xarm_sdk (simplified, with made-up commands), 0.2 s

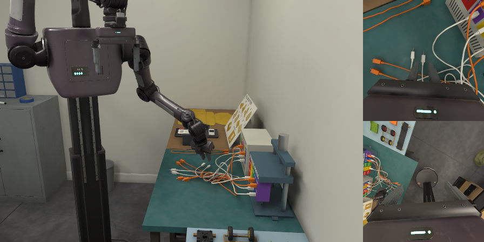R 443 37 591, 0 0 -100, 0 -100 0, 110. L 159 552 70, -22 42 -88, 88 47 0, 24. Base. Camera 1366 -211 706, -85 44 -29, 45 89 0
right.set_servo_cartesian([442.8, 37.0, 591.0, 179.8, 0.1, 0.0])
right.set_gripper_position(850)
left.set_servo_cartesian([159.0, 552.1, 69.9, 180.0, -28.1, 118.0])
left.set_gripper_position(184)
base.move(0.0, 0.0, 0.0)

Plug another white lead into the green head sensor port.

right.set_servo_cartesian([442.3, 36.3, 591.3, 179.9, 0.1, 0.0])
left.set_servo_cartesian([158.4, 550.2, 67.0, 180.0, -28.1, 118.5])
base.move(0.1, -0.1, 0.0)
